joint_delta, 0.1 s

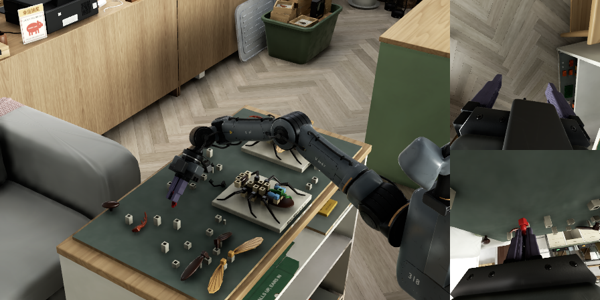R joints 156 68 121 49 66 46 137, 369 -791 910, 66 24 -71, -34 94 0, 9. L joints 22 -10 -37 90 13 -114 26, 462 -37 707, 0 0 -100, 0 -100 0, 94. Torso joints 251. Base. Camera 1135 634 2110, -47 -70 -54, -84 55 2

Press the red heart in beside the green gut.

R500501501499500501500492 B500500500
